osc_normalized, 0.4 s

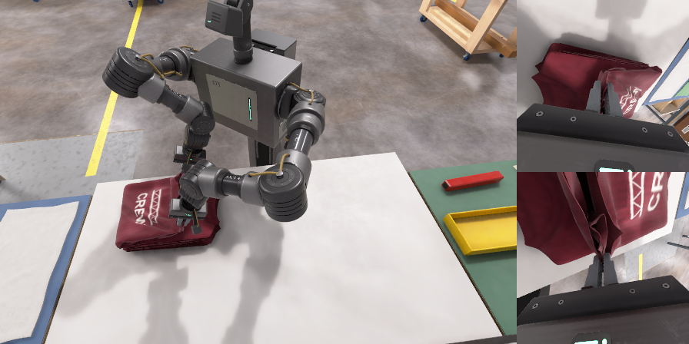R 357 -98 146, 23 -35 -91, 62 -66 42, 5. L 527 54 146, 23 -36 -91, 61 -67 42, 9. Base. Camera 718 523 956, -50 -36 -79, -56 83 -3

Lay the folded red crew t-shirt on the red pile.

[-0.043, 0.061, -0.094, 0.018, 0.017, -0.004, 0.93, -0.044, 0.062, -0.095, 0.024, 0.015, 0.008, 0.90, 0.000, 0.000, 0.000]
